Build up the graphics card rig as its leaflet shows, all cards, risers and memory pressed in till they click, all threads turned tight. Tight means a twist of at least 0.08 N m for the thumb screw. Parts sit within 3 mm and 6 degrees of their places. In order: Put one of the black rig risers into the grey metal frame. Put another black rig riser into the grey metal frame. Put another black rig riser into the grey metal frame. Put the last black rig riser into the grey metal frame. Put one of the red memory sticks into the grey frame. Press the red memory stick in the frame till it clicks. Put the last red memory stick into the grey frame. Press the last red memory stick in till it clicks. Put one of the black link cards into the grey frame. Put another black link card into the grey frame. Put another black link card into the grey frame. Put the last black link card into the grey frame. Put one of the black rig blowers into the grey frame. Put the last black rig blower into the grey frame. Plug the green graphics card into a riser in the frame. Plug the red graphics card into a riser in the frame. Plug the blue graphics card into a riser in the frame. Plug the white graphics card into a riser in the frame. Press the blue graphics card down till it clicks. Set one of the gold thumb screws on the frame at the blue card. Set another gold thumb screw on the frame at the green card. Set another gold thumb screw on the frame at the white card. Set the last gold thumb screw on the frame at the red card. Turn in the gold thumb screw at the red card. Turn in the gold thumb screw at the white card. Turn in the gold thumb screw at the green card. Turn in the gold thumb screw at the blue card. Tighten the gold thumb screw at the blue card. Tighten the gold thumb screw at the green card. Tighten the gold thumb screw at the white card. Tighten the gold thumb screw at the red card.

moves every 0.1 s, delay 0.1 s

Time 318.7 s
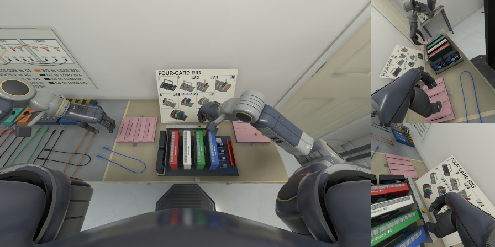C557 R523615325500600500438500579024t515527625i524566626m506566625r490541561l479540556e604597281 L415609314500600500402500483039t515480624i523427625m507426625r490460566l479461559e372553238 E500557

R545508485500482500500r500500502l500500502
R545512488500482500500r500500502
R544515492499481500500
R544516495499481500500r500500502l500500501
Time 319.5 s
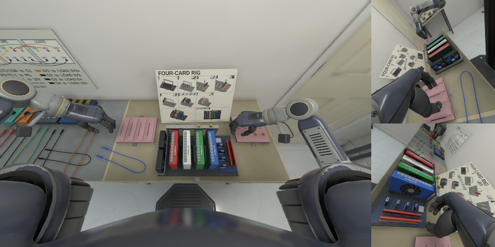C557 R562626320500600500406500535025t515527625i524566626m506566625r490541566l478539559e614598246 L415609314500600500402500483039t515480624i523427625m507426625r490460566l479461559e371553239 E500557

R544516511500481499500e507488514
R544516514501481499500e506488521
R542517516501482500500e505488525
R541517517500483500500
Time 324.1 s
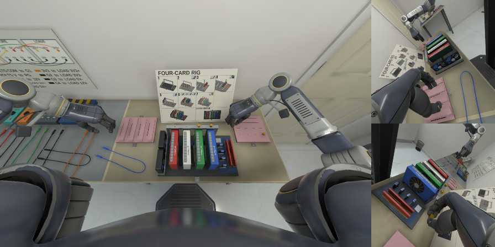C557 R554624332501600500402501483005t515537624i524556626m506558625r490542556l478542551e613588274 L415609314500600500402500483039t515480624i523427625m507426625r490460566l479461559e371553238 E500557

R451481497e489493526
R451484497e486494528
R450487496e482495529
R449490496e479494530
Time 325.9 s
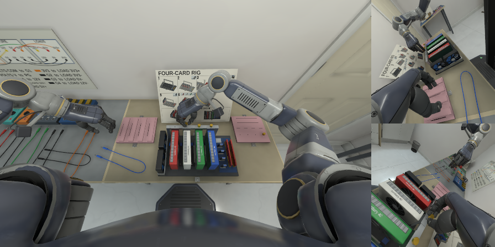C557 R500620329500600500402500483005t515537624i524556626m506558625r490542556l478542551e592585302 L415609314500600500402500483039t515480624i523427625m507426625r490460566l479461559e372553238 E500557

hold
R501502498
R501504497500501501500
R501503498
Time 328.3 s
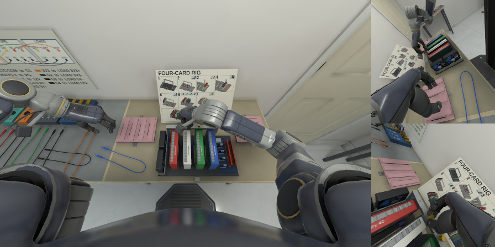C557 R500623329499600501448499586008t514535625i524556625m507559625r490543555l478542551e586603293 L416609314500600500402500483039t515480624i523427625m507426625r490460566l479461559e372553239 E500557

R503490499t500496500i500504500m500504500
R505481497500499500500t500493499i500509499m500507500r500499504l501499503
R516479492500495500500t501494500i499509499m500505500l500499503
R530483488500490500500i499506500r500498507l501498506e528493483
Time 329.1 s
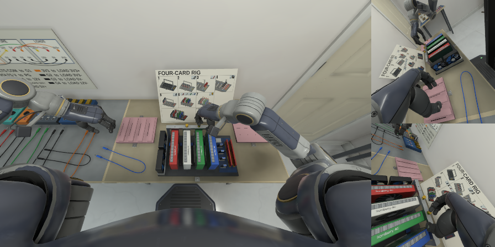C557 R521615322499600501431499572025t515527625i523567625m507566625r490541562l478540556e601601280 L415609314500600500402500483039t515480624i523427625m507426625r490460566l479461559e371553238 E500557

R553508491499483499500r500500502
R553512494499483499500r500500502l501500502
R553515497500483499500
R553516499500483499500r500500502
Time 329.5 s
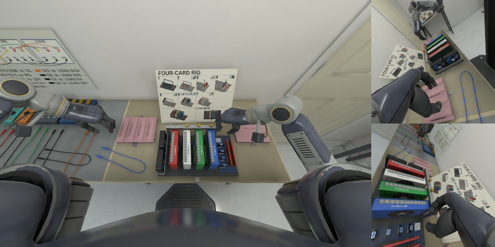C557 R545620319499600501415499552025t515527625i523567625m507566625r490541565l479540559e610602255 L415609314500600500402500483039t515480624i523427625m507426625r490460566l479461559e371553239 E500557

R553516502500483500500e507492483
R553516504500483500500e508489493
R552516507500483499500e507489502
R552516509500484499500e507488510
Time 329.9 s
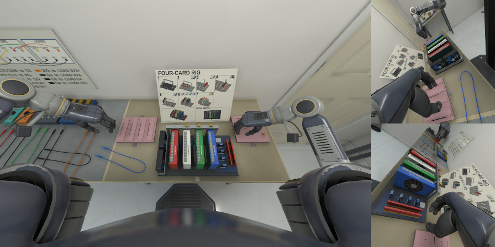C557 R568627320499600501404499529025t515527625i523567625m507566625r490541566l479540559e612600246 L415609314500600500402500483039t515480624i523427625m507426625r490460566l479461559e371553239 E500557

R551516511500484499500e508486516
R550516513500484499500e508485522
R548516515500484499500e507484528
R546515516500485499500e505483531
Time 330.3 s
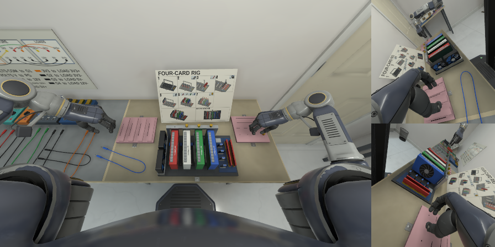C557 R590634326499600500400499504025t515527625i523567625m507566625r490541566l479540559e616594252 L415609314500600500402500483039t515480624i523427625m507426625r490460566l479461559e371553239 E500557

R541516516501487499500e502484532
R536518515501489499500
R524521510500492498500
R512523505500496498500
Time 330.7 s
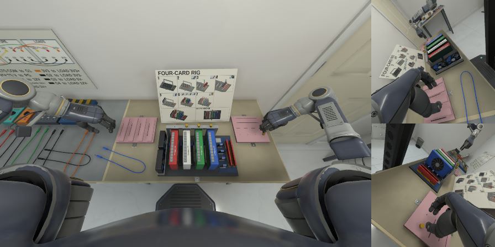C557 R607642333499600500401499486025t515527625i523567625m507566625r490541566l479540559e616588265 L415609314500600500402500483039t515480624i523427625m507426625r490460566l479461559e371553238 E500557

R505517501500498499500
hold
hold
R499500499
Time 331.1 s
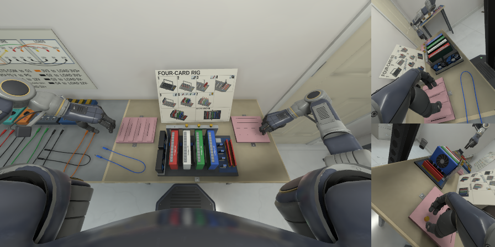C557 R610648333500600500401500483025t515527625i523567625m507566625r490541566l479540559e615588270 L415609314500600500402500483039t515480624i523427625m507426625r490460566l479461559e371553238 E500557

hold
hold
hold
R499499500
hold
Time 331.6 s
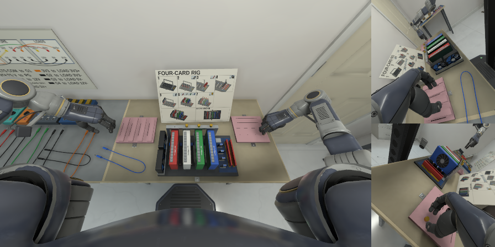C557 R609648333500600500401500483025t515527625i523567625m507566625r490541566l479540559e615588270 L415609314500600500402500483039t515480624i523427625m507426625r490460566l479461559e371553238 E500557

hold
R501506499
R501512498
R501513498
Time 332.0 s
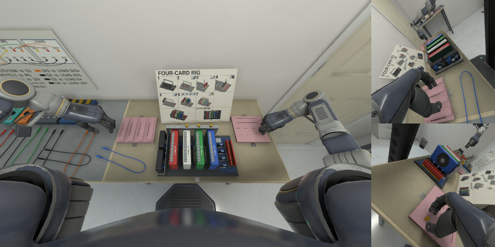C557 R610650334500600500401500483025t515527625i523567625m507566625r490541566l479540559e614589270 L415609314500600500402500483039t515480624i523427625m507426625r490460566l479461559e371553238 E500557

R501511499
R500507499
hold
hold
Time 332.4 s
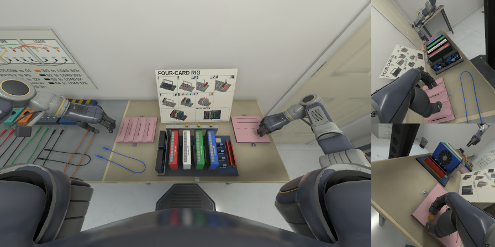C557 R610654333500600500401500483025t515527625i523567625m507566625r490541566l479540559e613590271 L415609314500600500402500483039t515480624i523427625m507426625r490460566l479461559e371553238 E500557

hold
Rt500506500i500495500m500495500
hold
Rt500506500i500495500
Rt500505500i500495500m500495500
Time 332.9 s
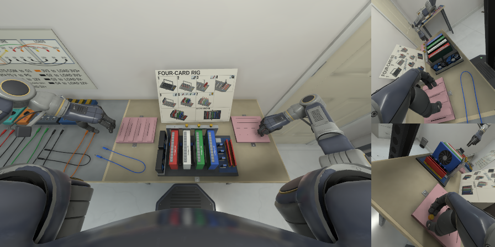C557 R610654333500600500401500483016t515532625i523563625m507562625r490541566l479540559e613590271 L415609314500600500402500483039t515480624i523427625m507426625r490460566l479461559e371553238 E500557

Rt500505500i500495500m500495500
Rt500505500i500495500m500495500
Rt500501500i500495500m500499500
Rt500504498i500499499m500499499
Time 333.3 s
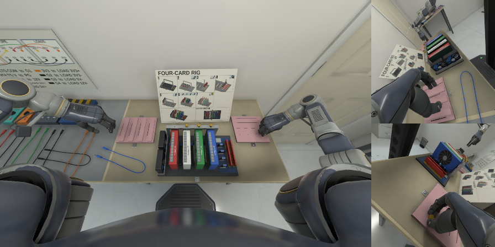C557 R610654333500600500401500483009t515535625i524558626m507558626r490541566l479540559e613590271 L415609314500600500402500483039t515480624i523427625m507426625r490460566l479461559e371553238 E500557

Rt501508497i500497498m499497498r500500498l500500499
Rt501512496i499496498m499495498r500500497l500500497
R500496499t501509498i499496499
R499491499m500496499r500500497
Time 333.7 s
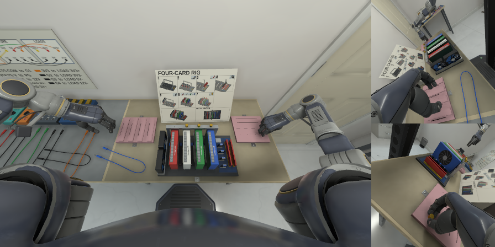C557 R610654333500600500401500483006t515537624i524558625m506558625r490541564l479540557e613590271 L415609314500600500402500483039t515480624i523427625m507426625r490460566l479461559e371553238 E500557

R496485499t501507498i499495498r500500497l501501498
R491478498l501501498e505493494
R479475498r500500497l500501498e505495492
R465477498e502502491
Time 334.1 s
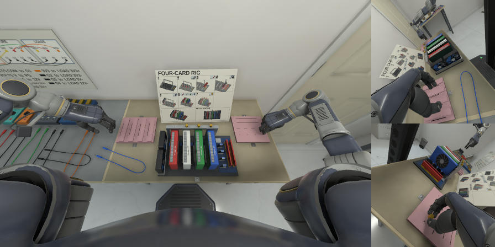C557 R607646333501600500401501483006t515537624i524558625m506557625r490541561l479540555e615589269 L415609314500600500402500483039t515480624i523427625m507426625r490460566l479461559e371553238 E500557

R456479497t501508497r500500497l500500498e500506492
R452479497e499505496
R451480497t501509497m500496498r500501498l500501498e498504500
R451480497t501510497i499494498l500501498e497504504
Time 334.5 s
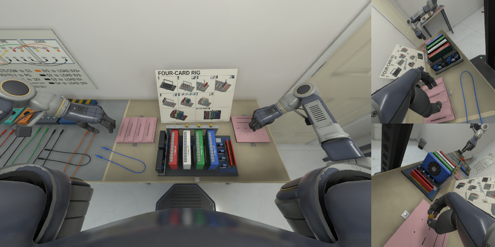C557 R587637333501600500401501483006t515537624i524558625m506557625r490541558l479541553e615590266 L415609314500600500402500483039t515480624i523427625m507426625r490460566l479461559e371553238 E500557

R451479498t501511497m500495498r499501499e496503508
R451479498r499501499e495501511
R451480497i498494498e495499514
R452480497r500501499e494498517
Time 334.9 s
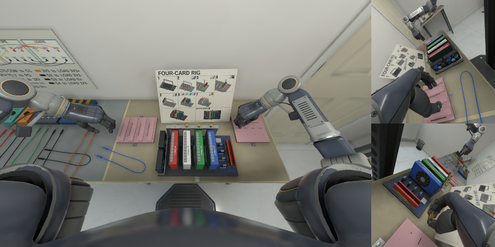C557 R565628332501600500401501483006t515537624i524558625m506557625r490542557l478542551e614591269 L415609314500600500402500483039t515480624i523427625m507426625r490460566l479461559e371553238 E500557

R452479497e493497521
R452479497e491495524
R451481497e489495526
R450484497e486495527
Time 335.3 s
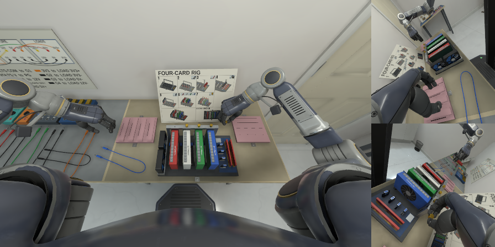C557 R543619331501600500401501483006t515537624i524558625m506557625r490542556l478542551e611589278 L415609314500600500402500483039t515480624i523427625m507426625r490460566l479461559e371553238 E500557

R449489497e483495529
R449492497e480495529
R449493497e477495530
R448493497e474494530
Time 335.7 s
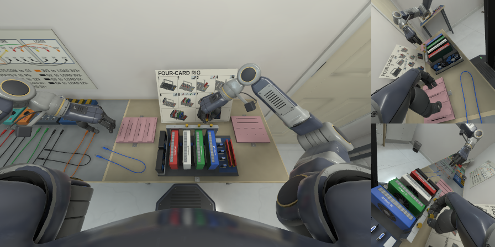C557 R520614330501600500401501483006t515537624i524558625m506557625r490542556l478542551e603587291 L415609314500600500402500483039t515480624i523427625m507426625r490460566l479461559e371553238 E500557

R448494497e471493529
R449494497e468492528
R453498497e468495524
R459506498e471500517
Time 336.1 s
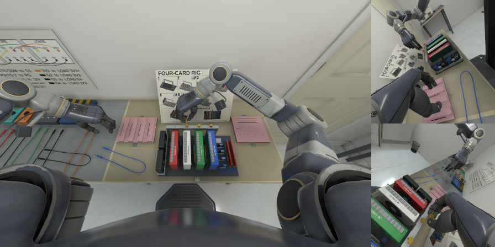C557 R497612329501600500401501483006t515537624i524558625m506557625r490542556l478542551e590583304 L415609314500600500402500483039t515480624i523427625m507426625r490460566l479461559e372553238 E500557

R470515498e479504509
R485521498
R495519498
hold
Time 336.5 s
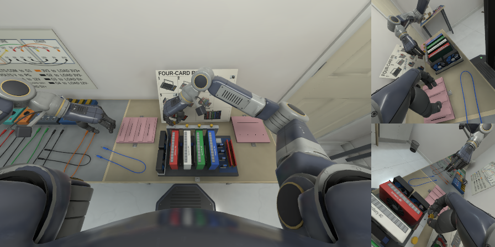C557 R486619329501600500401501483006t515537624i524558625m506557625r490542556l478542551e581584309 L416609314500600500402500483039t515480624i523427625m507426625r490460566l479461559e372553238 E500557

hold
hold
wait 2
R502500499
R503500499
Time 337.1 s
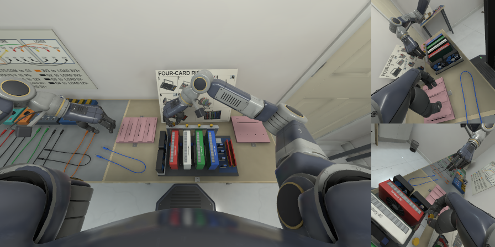C557 R486620329500600500401500483006t515537624i524558625m506557625r490542556l478542551e580586309 L415609314500600500402500483039t515480624i523427625m507426625r490460566l479461559e372553238 E500557

hold
hold
hold
R501501499
R502504499
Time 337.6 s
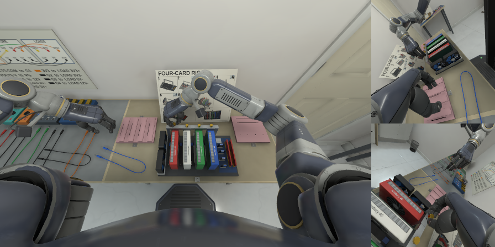C557 R486620329500600500401500483006t515537624i524558625m506557625r490542556l478542551e581586308 L415609314500600500402500483039t515480624i523427625m507426625r490460566l479461559e372553238 E500557

R502504500
R501502500
R501502499
R501503498
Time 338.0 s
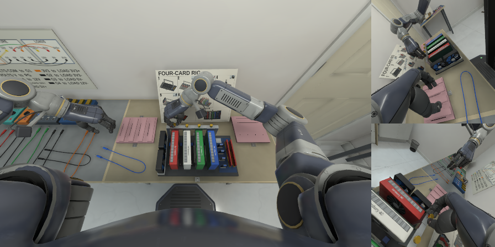C557 R486622329500600500401500483006t515537624i524558625m506557625r490542556l478542551e581587308 L415609314500600500402500483039t515480624i523427625m507426625r490460566l479461559e372553238 E500557

R501504498
R501505499500503500500
R501504499500521500500
R501501498500540500500e506524483
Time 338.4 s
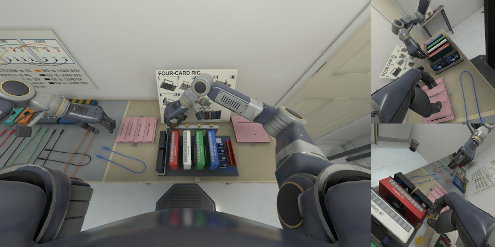C557 R486624329500600500401500485006t515537624i524558625m506557625r490542556l478542551e581588307 L415609314500600500402500483039t515480624i523427625m507426625r490460566l479461559e372553238 E500557

R501501499501548500500e497535480
R501501499501550500500
R501500500500552500500
R501500500500551500500
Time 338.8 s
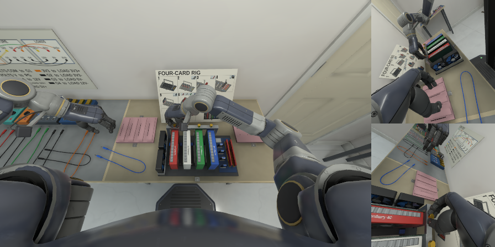C557 R486624329501600500413500549006t514537624i523558625m506557625r490542556l478542551e581598301 L415609314500600500402500483039t515480624i523427625m507426625r490460566l479461559e371553239 E500557

R501500500501535500500
R501500501501514500500
hold
hold
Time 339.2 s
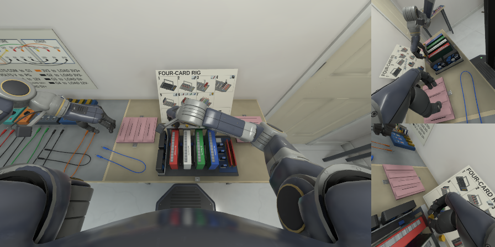C557 R486624329500600500448500585006t514537624i523557625m506556625r490542556l478542551e573602302 L416609314500600500402500483039t515480624i523427625m507426625r490460566l479461559e372553239 E500557

Rt502509497i499495498m500496498
R502499500t501504499i500498499m500499499
Rt500499500i500501500m500501500
R502497500t500498500i500502500m500502500
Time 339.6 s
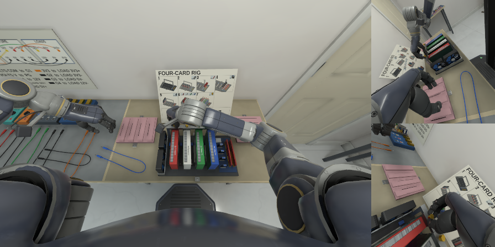C557 R486624329500600500448500585006t515536624i524557625m507557625r490542556l478542551e573602302 L416609314500600500402500483039t515480624i523427625m507426625r490460566l479461559e372553239 E500557

R501491501500498500500t500497500i500503500m500503500
R500485501500495501500t500497500i500504500m500504500
R499486502500491503500t500492499i500507500m500508500r500500503l500500502
R499490503501488504500t500494499i500505500r500499504l500499503
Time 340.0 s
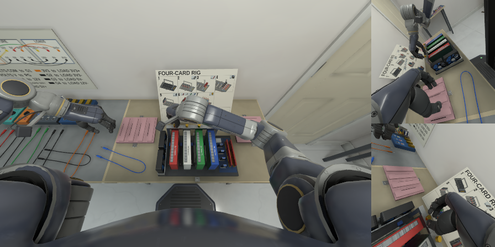C557 R486621330500600500446500584012t515533625i524560625m507559625r490542556l478542551e573601303 L416609314500600500402500483039t515480624i523427625m507426625r490460566l479461559e372553238 E500557

R500495501501492502500t500496500r500497504l501497504
Ri500501500r500499505l501498505
R501499499l500500503
Rr500500504l500500503
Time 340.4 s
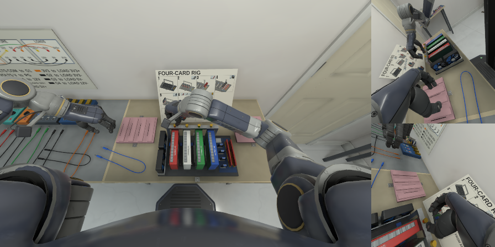C557 R485618331497600501436497577024t514527624i524566625m507566625r490540561l479539555e575600302 L415609314500600500402500483039t515480624i523427625m507426625r490460566l479461559e371553238 E500557

Rt501500500i500501500r500500501
Rt515506500i501511502m500505502r500499501
Rt539523492i502535499m500522505r500497514l501499506
Rt550542477i503563483m499556498r497521547l497507530
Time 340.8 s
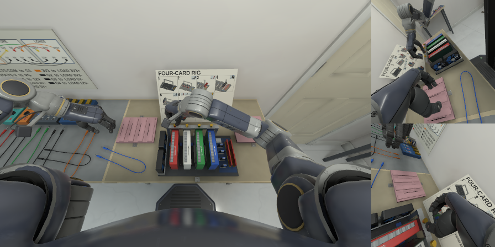C557 R486618331497600501436497577025t518528625i524568626m507567625r490540564l479539558e576600302 L415609314500600500402500483039t515480624i523427625m507426625r490460566l479461559e372553238 E500557

Rt537556462i502561473m498569485r492572552l488540545
Rt504558455i500540475m498556479r493604518l477575526
Rt491538470i500518484m498529482r495585488l483573501
Rt493516486i500504496m499511491r500531486l493538490
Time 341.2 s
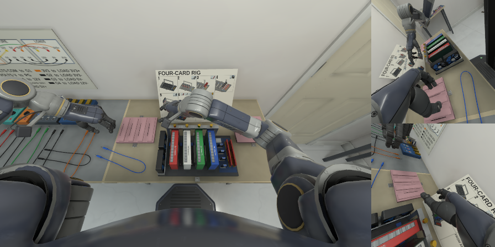C557 R486618331497600501436497577038t570584589i527636604m505637616r483603621l465574605e576600302 L416609314500600500402500483039t515480624i523427625m507426625r490460566l479461559e372553238 E500557

Rt499500501i499484512m500498501r500503497l500511493
Rt501488512i496431518m500451519r502471516l501494504
Rt492478520i494405485m501404498r505423507l508458511
Rt479471521i495424452m501404458r507404467l517426488
